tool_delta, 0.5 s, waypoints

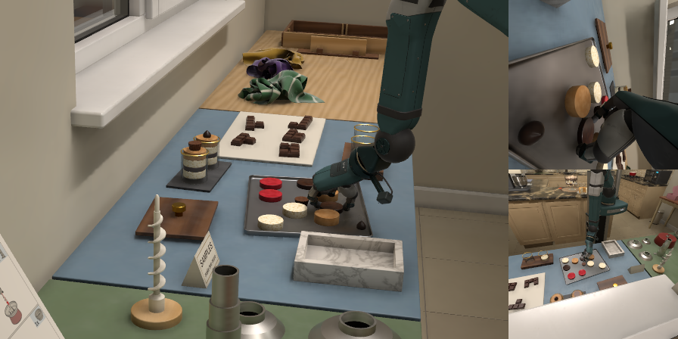R 188 642 1637, 9 82 57, -99 0 16, 28, tips 14 17 124, 15 76 125, 6 44 70. Camera 1439, 1 33 94, 100 -4 0

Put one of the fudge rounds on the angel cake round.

R467499467501500502485t502505500i500495500m500500497
